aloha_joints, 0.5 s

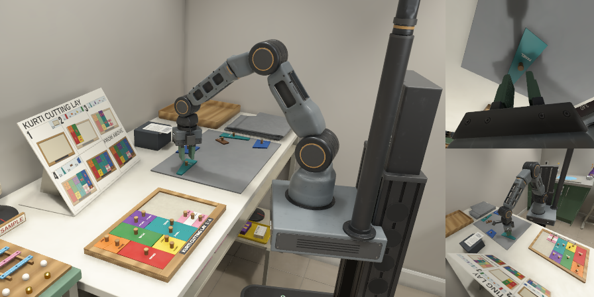R joints 21 29 103 1 49 -140, 490 -159 59, 0 2 -100, -88 -47 -1, 25. Torso joints 424. Base. Camera 255 1140 651, 7 -92 -39, -99 -10 5
[0.361, 0.510, 1.789, 0.021, 0.848, -2.440, 0.27, 0.424, 0.000, 0.000, 0.000]

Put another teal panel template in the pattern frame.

[0.383, 0.541, 1.766, 0.013, 0.834, -2.440, 0.27, 0.424, 0.000, 0.000, 0.000]
